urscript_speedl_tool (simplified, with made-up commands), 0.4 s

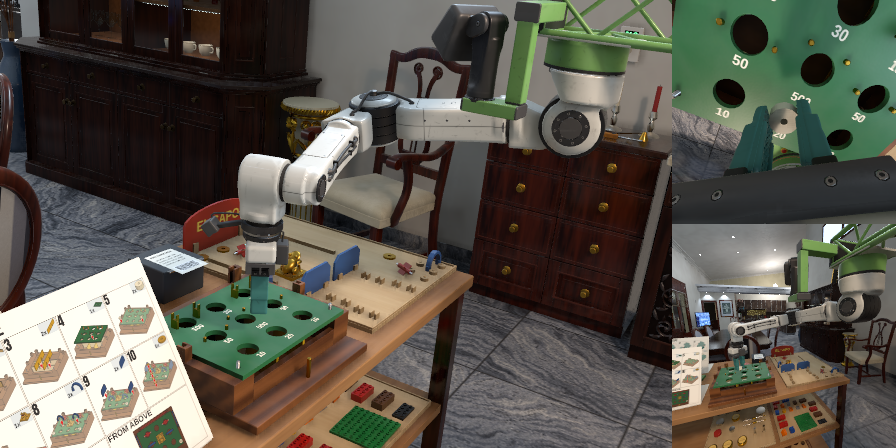R -88 580 1153, 1 100 1, -7 0 100, 26. Base. Camera 720, 3 35 94, 100 -8 0

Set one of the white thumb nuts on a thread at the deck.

speedl(in_tool([0.052, -0.217, 0.003, 0.01, 0.01, -0.26]), a=5)
rq_move(221)
set_base([0.000, 0.000, 0.000])
